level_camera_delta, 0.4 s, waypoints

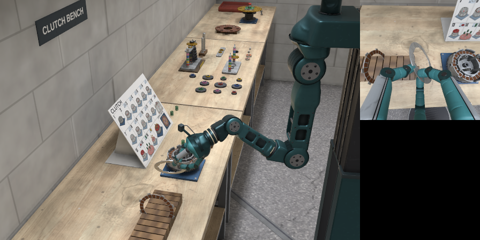R -17 884 1321, -62 75 21, 62 30 73, 12, tips 0 -20 153, 2 1 146, -18 10 153. Base. Camera 1905, -1 47 88, 100 2 0

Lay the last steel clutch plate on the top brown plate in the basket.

R523489595552491495502t500501500i489494491m502499499
